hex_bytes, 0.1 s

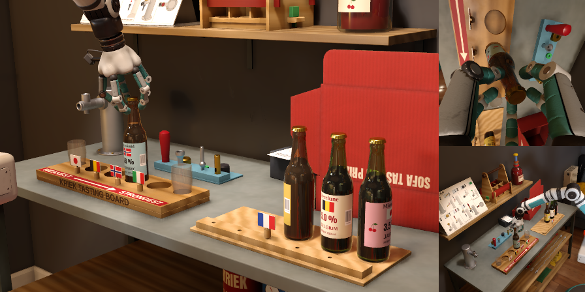R -226 281 1598, 20 96 22, 98 -20 -1, 46, tips 0 -30 146, 29 -10 146, 19 26 147, -18 24 147, -29 -10 146. Camera 510, -1 24 97, 100 2 0

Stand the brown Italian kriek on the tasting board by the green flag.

82082D763800800800B8D80080F8007F07FF80180080080080D7F07FE8168127FC
